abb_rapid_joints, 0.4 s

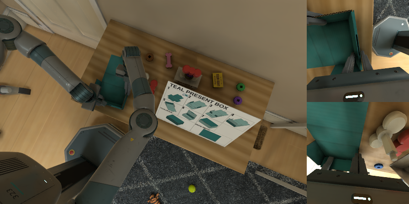R joints 69 3 -92 52 -86 101 -147, 560 -21 37, -52 -13 -85, 29 -96 -3, 2. L joints 78 23 -114 118 65 -72 28, 433 77 24, 1 0 -100, -96 -29 -1, 26. Torso joints 766. Base. Camera 485 -264 1009, 11 9 -99, 57 -82 -1
T_ROB_R: MoveAbsJ [68.9,2.8,-91.6,51.6,-85.8,101.1,-147.2], vmax, fine, tool0;
T_ROB_R: g_MoveTo 1.7;
T_ROB_L: MoveAbsJ [77.7,23.4,-113.7,117.5,65.2,-71.5,27.9], vmax, fine, tool0;
T_ROB_L: g_MoveTo 25.8;
Set_torso [766.5];
Set_base [0.0,0.0,0.0];

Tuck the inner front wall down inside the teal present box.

T_ROB_R: MoveAbsJ [68.8,2.8,-91.8,51.7,-86.1,100.9,-147.1], vmax, fine, tool0;
T_ROB_R: g_MoveTo 0.1;
T_ROB_L: MoveAbsJ [77.8,23.4,-113.5,117.8,65.6,-71.6,27.9], vmax, fine, tool0;
T_ROB_L: g_MoveTo 25.6;
Set_base [0.0,0.1,0.0];
